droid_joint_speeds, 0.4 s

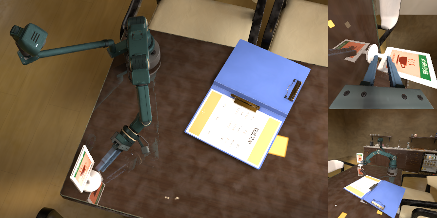R joints 23 65 67 79 -48 39, 379 -355 61, 26 -90 -34, 10 -32 94, 26. Camera 1002 -355 1619, -41 17 -89, 48 88 -5

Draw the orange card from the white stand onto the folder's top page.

[0.13, 0.23, -0.39, 0.02, 0.12, -0.16, 0.38]
